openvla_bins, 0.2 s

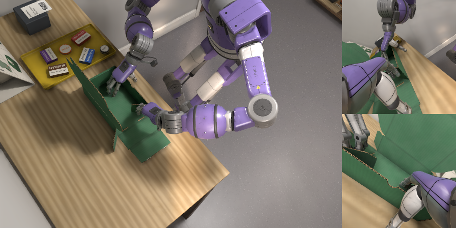R -202 -117 1404, -10 47 88, -76 53 -37, 96, tips 15 -12 123, 22 105 124, 3 112 124, -12 107 122. L -78 21 1308, -19 41 89, 62 75 -21, 81, tips 16 2 124, 21 -92 126, 4 -95 125, -12 -97 121. Base. Camera 1201, 13 -49 -87

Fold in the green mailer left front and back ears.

128 128 128 128 128 128 255 128 128 128 128 128 128 128 126 128 128 128 128 122 115 135 128 129 129 220 128 128 128 128 127 128 128 128 128 128 128 128 128 128 128
